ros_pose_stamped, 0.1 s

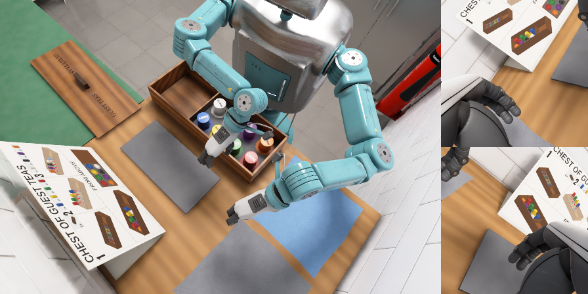R 574 84 137, 0 0 -100, 95 -31 0, 51, tips 15 14 124, 21 80 125, 4 80 125. L 658 244 138, 0 0 -100, -88 47 0, 50, tips 15 -14 124, 21 -79 125, 4 -79 125. Base. Camera 824 256 844, -36 -24 -90, -61 79 3
right_pose: {position: {x: 0.5738, y: 0.0843, z: 0.1371}, orientation: {x: -0.809, y: -0.588, z: 0.000, w: 0.002}}
right_gripper: {position: 0.0506}
right_thumb: {thumb_x: 0.0154, thumb_y: 0.0141, thumb_z: 0.1244}
right_index: {index_x: 0.0212, index_y: 0.0797, index_z: 0.1255}
right_middle: {middle_x: 0.0044, middle_y: 0.0797, middle_z: 0.1251}
left_pose: {position: {x: 0.6583, y: 0.2439, z: 0.1384}, orientation: {x: -0.515, y: 0.857, z: -0.002, w: 0.000}}
left_gripper: {position: 0.0497}
left_thumb: {thumb_x: 0.0154, thumb_y: -0.0144, thumb_z: 0.1242}
left_index: {index_x: 0.0213, index_y: -0.0790, index_z: 0.1250}
left_middle: {middle_x: 0.0044, middle_y: -0.0791, middle_z: 0.1251}
base: {forward: 0.0000, left: 0.0000, turn_left: 0.000}

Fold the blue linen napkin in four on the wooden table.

right_pose: {position: {x: 0.5739, y: 0.0842, z: 0.1369}, orientation: {x: -0.809, y: -0.588, z: 0.000, w: 0.002}}
right_gripper: {position: 0.0507}
right_thumb: {thumb_x: 0.0156, thumb_y: 0.0138, thumb_z: 0.1244}
right_index: {index_x: 0.0211, index_y: 0.0797, index_z: 0.1255}
right_middle: {middle_x: 0.0043, middle_y: 0.0801, middle_z: 0.1251}
left_pose: {position: {x: 0.6583, y: 0.2440, z: 0.1380}, orientation: {x: -0.515, y: 0.857, z: -0.003, w: 0.000}}
left_gripper: {position: 0.0493}
left_thumb: {thumb_x: 0.0155, thumb_y: -0.0138, thumb_z: 0.1242}
left_index: {index_x: 0.0212, index_y: -0.0784, index_z: 0.1251}
left_middle: {middle_x: 0.0043, middle_y: -0.0792, middle_z: 0.1251}
base: {forward: 0.0217, left: -0.0059, turn_left: 0.097}
